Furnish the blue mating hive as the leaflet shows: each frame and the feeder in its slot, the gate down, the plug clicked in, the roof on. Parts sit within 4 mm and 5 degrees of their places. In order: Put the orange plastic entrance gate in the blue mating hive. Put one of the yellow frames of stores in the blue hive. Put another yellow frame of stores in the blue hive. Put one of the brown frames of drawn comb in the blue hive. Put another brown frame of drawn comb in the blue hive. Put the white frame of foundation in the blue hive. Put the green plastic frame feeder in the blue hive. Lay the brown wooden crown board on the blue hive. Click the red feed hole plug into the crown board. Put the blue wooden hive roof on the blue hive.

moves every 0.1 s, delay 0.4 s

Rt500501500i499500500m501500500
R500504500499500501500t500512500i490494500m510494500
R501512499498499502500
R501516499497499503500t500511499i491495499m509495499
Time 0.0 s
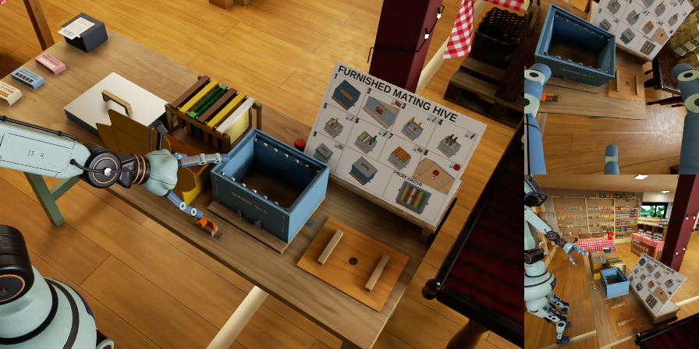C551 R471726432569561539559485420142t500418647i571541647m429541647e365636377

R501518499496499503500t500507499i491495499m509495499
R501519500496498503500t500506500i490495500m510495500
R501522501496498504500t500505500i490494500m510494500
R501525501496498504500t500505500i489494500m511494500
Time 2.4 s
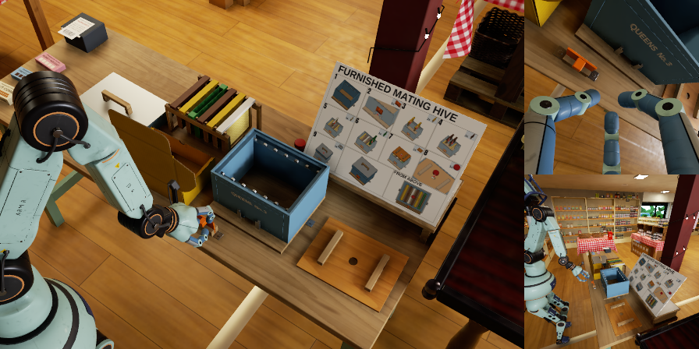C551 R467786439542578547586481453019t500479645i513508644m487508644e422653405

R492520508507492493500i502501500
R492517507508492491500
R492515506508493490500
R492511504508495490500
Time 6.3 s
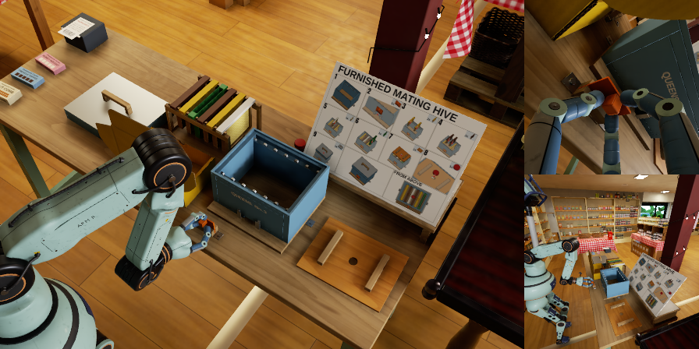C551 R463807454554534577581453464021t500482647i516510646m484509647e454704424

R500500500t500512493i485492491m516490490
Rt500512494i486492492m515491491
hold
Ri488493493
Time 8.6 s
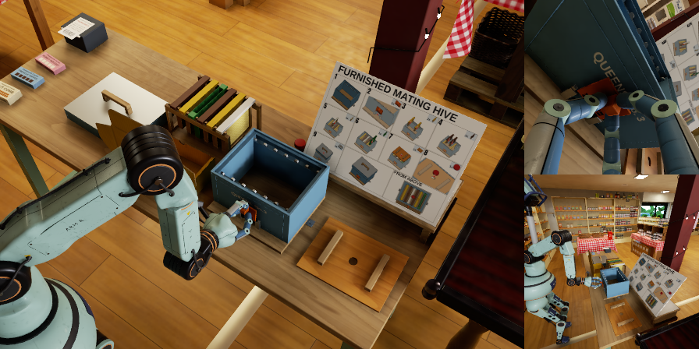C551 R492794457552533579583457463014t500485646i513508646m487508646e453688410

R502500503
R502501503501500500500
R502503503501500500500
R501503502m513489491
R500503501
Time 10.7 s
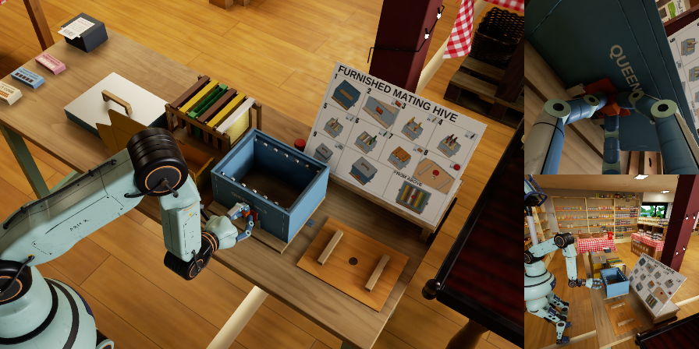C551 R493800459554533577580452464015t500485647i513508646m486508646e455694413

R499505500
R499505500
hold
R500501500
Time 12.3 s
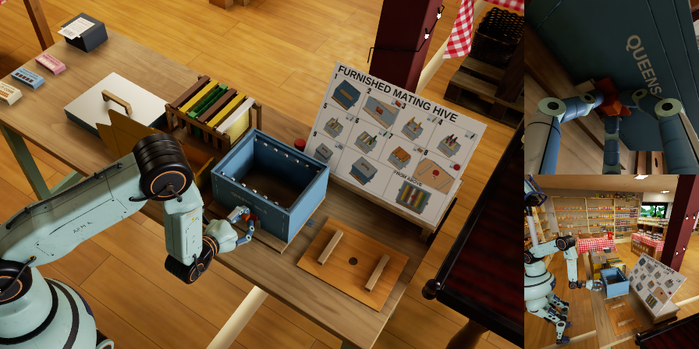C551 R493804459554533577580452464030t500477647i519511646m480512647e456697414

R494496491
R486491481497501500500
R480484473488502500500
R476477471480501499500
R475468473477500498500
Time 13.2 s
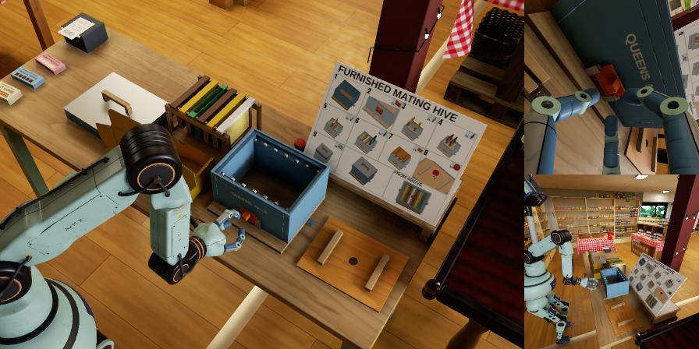C551 R483796446556547568579445474033t500475647i521512646m478512647e447677408

R498455526486490488500
R501458531487490489500
R502460533488490490500
R501462534490490491500
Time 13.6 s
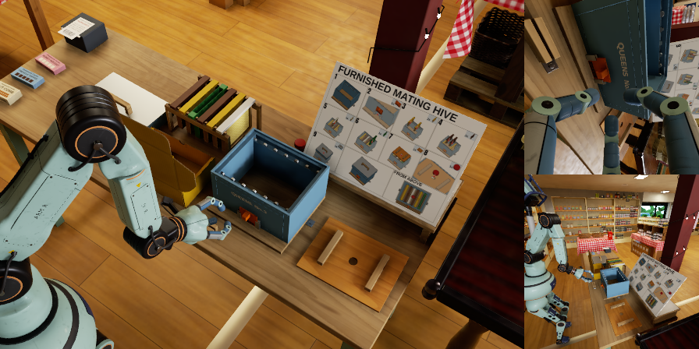C551 R477777445558558558571430498033t500475647i521512646m478512647e423654406

R500462536490490492500
R498463536491489493500
R496463537491488493500
R494465537490487493500
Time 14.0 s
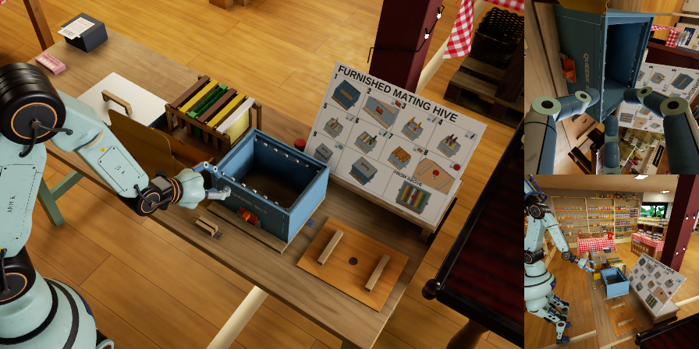C551 R477759458559558555557421522033t500475647i521512646m478512647e405644402

R491466537489485493500
R486468537489484493500
R481471537488483494500
R473477536487481495500
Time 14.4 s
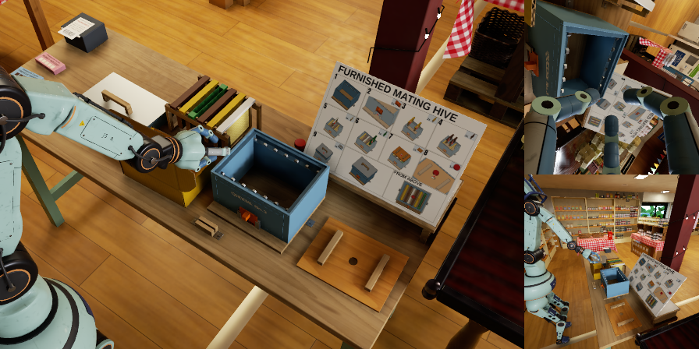C551 R475742474556560557543420542033t500475647i521512646m478512647e396641399

R466483533486480496500
R459494526485480498500
R455504519484481500500
R461511510486485502500
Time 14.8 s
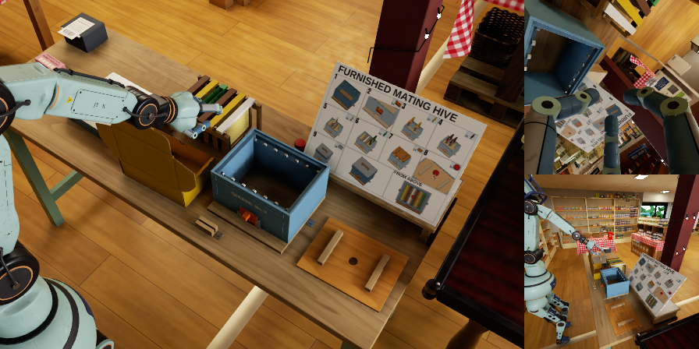C551 R468729490548565558521427565033t500475647i521512646m478512647e392640398

R471512504489489504500
R484508501494494503500
R495503500498498501500
hold
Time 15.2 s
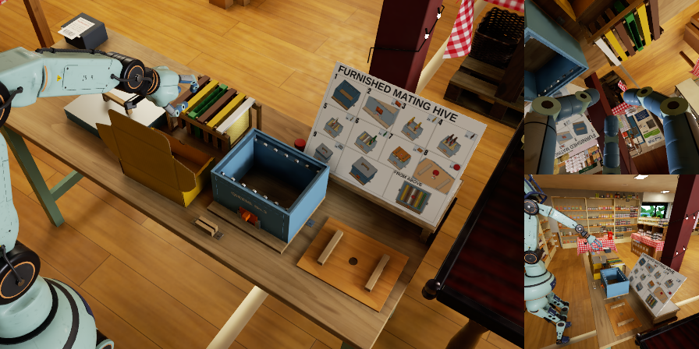C551 R450727500534577553498444583033t500475647i521512646m478512647e390640400

hold
B501500500
B507498500
B519496500
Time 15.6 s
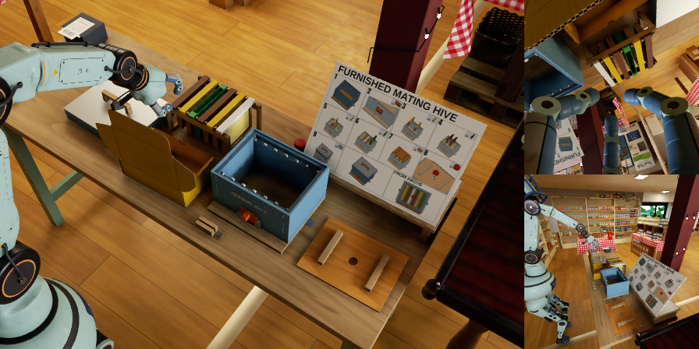C551 R444730500528582549493451587033t500475647i521512646m478512647e391640401

B533493500
B545490500
B554487500
B557487500
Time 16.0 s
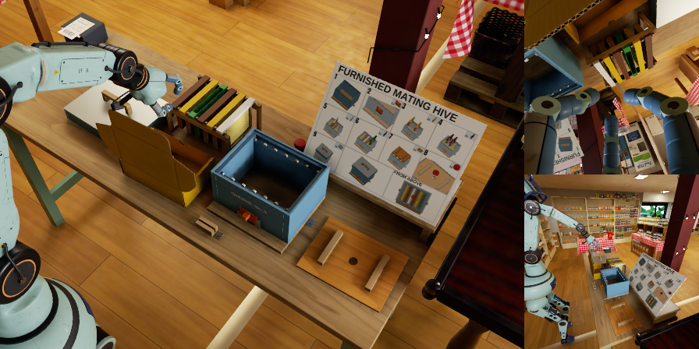C551 R445730500528582550493450586033t500475647i521512646m478512647e393640403

B558487500
B555488500
B549489500
B538491500
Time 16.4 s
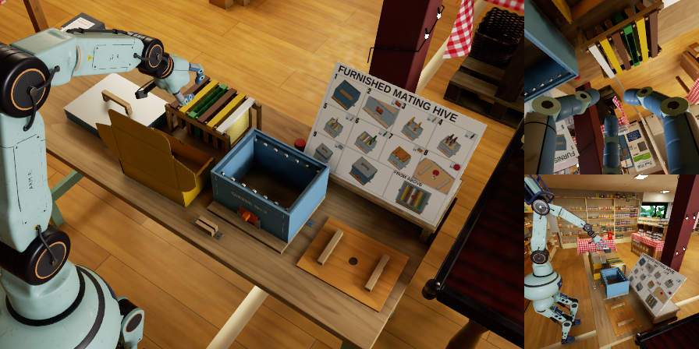C551 R462730514528582549493450587033t500475647i521512646m478512647e411640417

B527494500
B514497500
hold
hold
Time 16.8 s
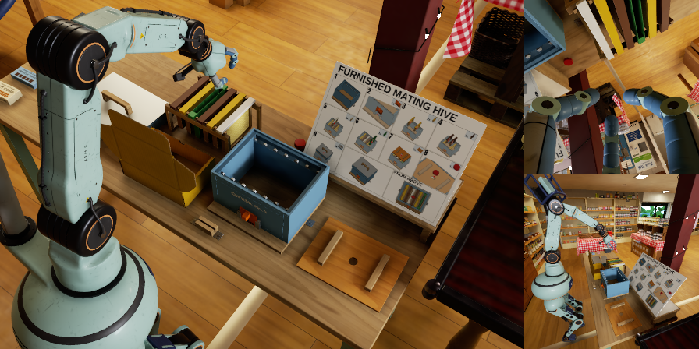C551 R481731529528583549493451587033t500475647i521512646m478512647e429640431

hold
hold
hold
hold
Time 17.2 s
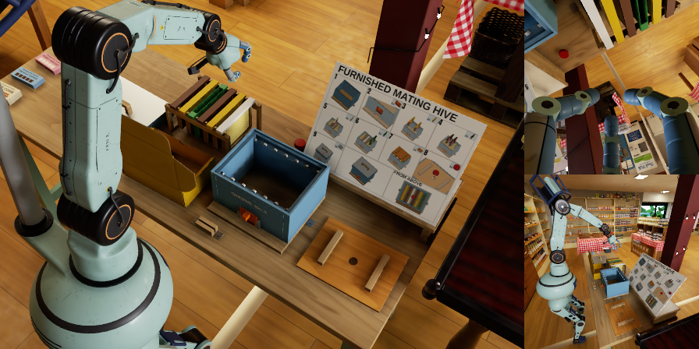C551 R485731532528582549493451587033t500475647i521512646m478512647e432640433

hold
R500501501499499500500
R500506511497495500500
R500513523494490500500
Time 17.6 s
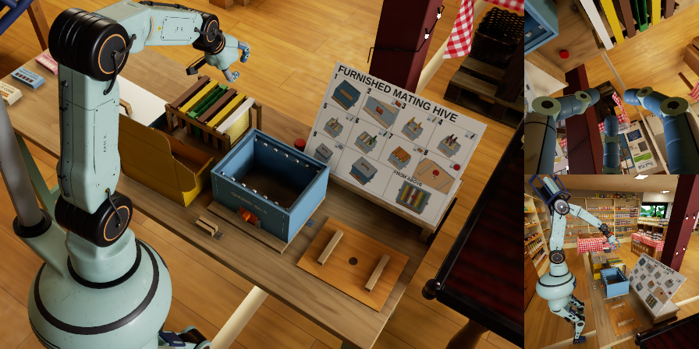C551 R485731532528582549493450587033t500475647i521512646m478512647e432640433

R496521533490484500500
R491527538487480500500
R484531539486478500500
R477532535487478501500
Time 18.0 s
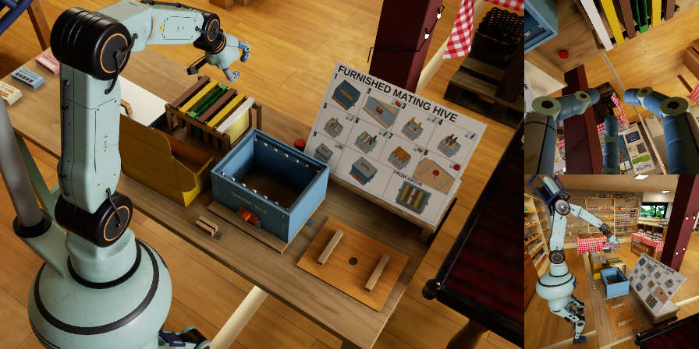C551 R485732535525584548488453588033t500475647i521512646m478512647e435642439

R471532530487478501500
R467533525487477500500
R464533520487478500500
R463534515486478500500
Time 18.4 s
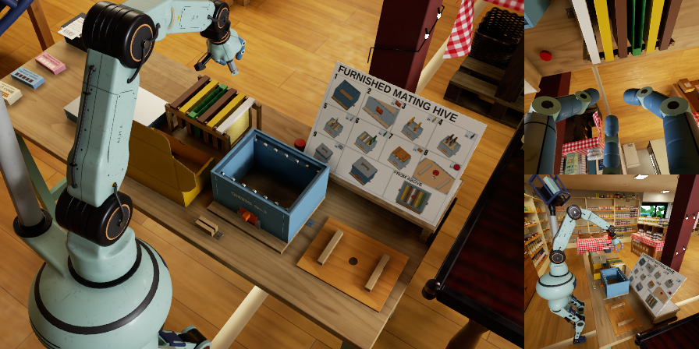C551 R479745551512593536461471588033t500475647i521512646m478512647e441653458

R467538509486478500500
R474541504488480500500
R485537501491484501500
R494529500494490501500
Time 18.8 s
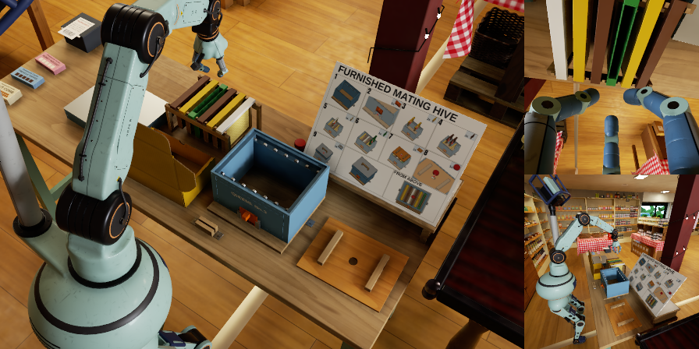C551 R464759561503598518433488574033t500475647i521512646m478512647e440666475

R499516500497495500500
R500505500
R500500500
hold
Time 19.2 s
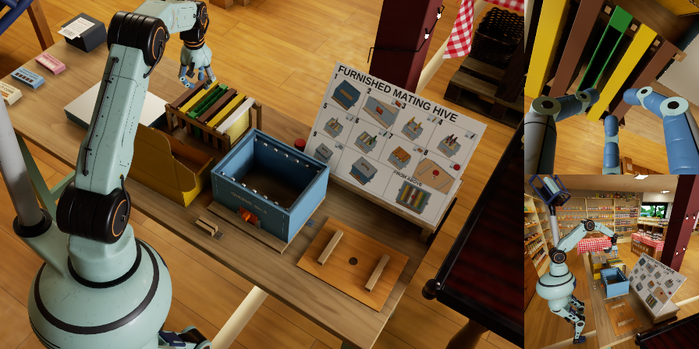C551 R454776562500600501416499554033t500475647i521512646m478512647e438678485

R499500500
R496502500
R493503501
R494504501
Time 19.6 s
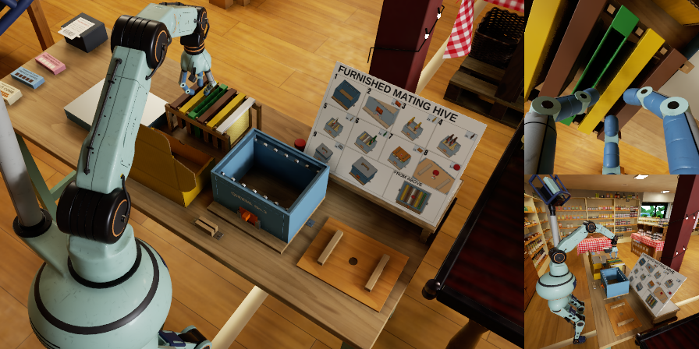C551 R454778562500600500414500552033t500475647i521512646m478512647e438679486

R497505500
R500505500
R500506500
R500508500
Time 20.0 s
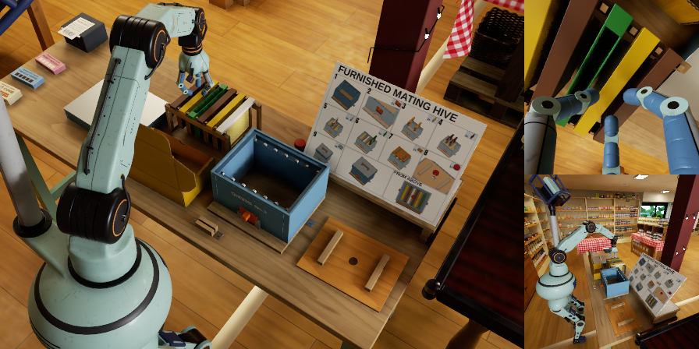C551 R452779562500600500414500552033t500475647i521512646m478512647e437679486

R500509500
R500512499
R500514498
R499514497i500502501m498501503
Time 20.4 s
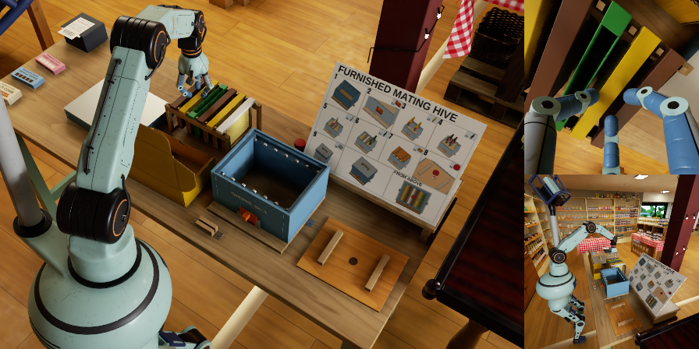C551 R452782563500600501414500552033t500475647i521512646m479512646e437680487

Rm497501504
Rm497502505
R499513498i501504502m496502505
Ri501505502m496504505
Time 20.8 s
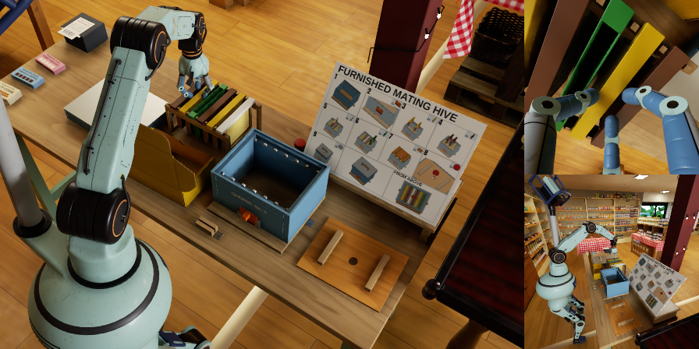C551 R452782563500600502414499552031t500475647i521510646m481511644e438680487

R499501500i502502501
R500495500i501500500
R500490500i500499499m500502500
R500488500
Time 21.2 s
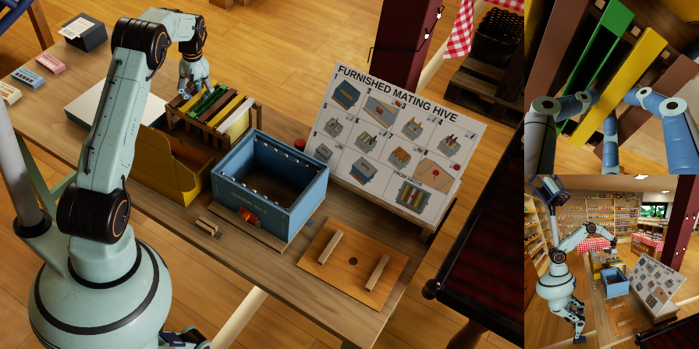C551 R452784562500600500414500552033t500476646i521513647m478512648e438681487

R500492500m501500498
Ri500499500m501499498
Rm501499498
hold
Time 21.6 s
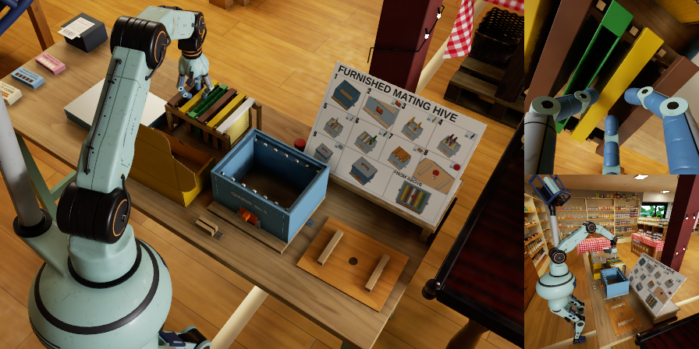C551 R452781562500600500414500552035t500475647i521513647m477514649e437679486

hold
hold
R500502500
R500505500
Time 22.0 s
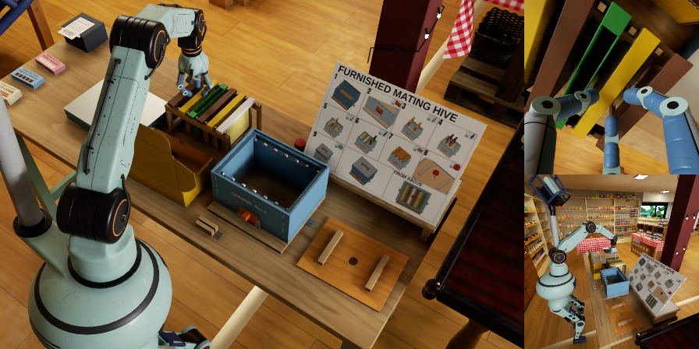C551 R452780562500600500414500552034t500475647i521512647m479513646e437679486

R500508500
R501509500
R501509500
R500508500
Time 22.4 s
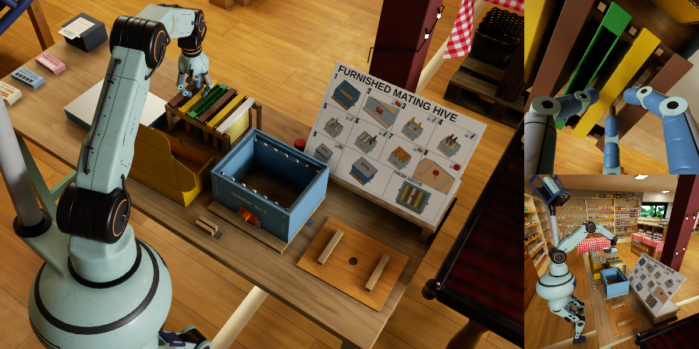C551 R452781562500600500414500552034t500475647i521512647m479513646e437680487

R500506500
hold
R500504500500500500500
Rm500500501
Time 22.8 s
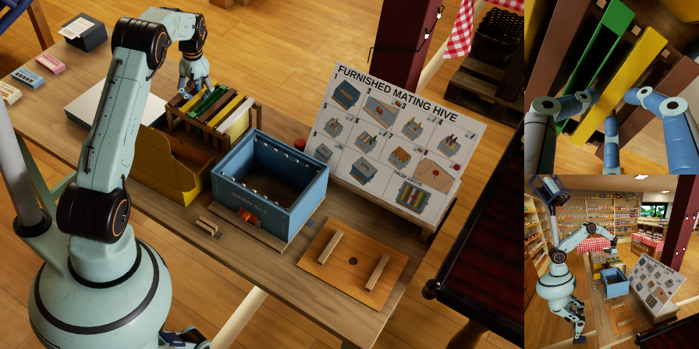C551 R452784562500600500414500552033t500476646i521513647m479512646e438681488

Rt500498501i496497500m504498501
R500505500
R500507500i495497500m505497500
Ri495496500m506497500
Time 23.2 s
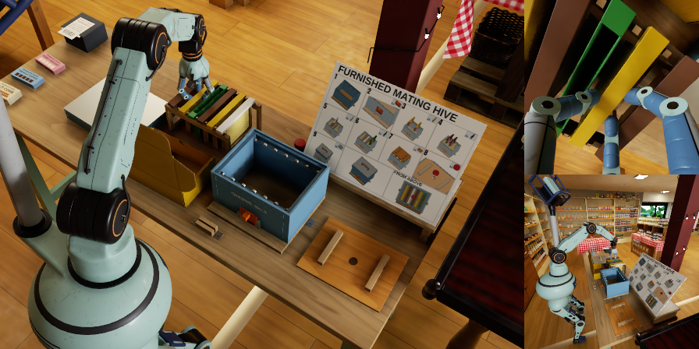C551 R453784562501600500414501552032t500477646i521513647m479512646e438681488

Ri495496499m501500499
Ri494495499m500500499
Ri494495499
Ri494495499
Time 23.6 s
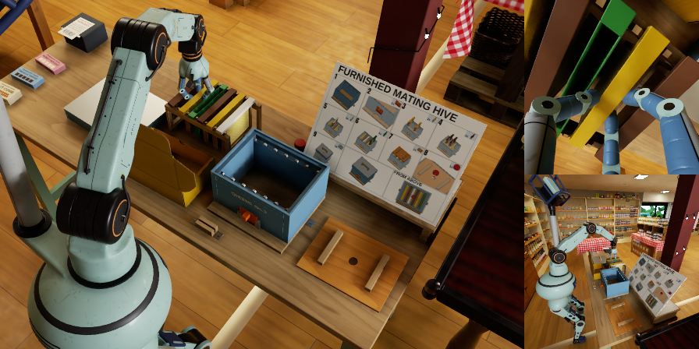C551 R452785562501600500414501552027t500477646i518512648m483510647e437682488

Ri494494499
Ri493493498
Ri493493498
Ri493492498
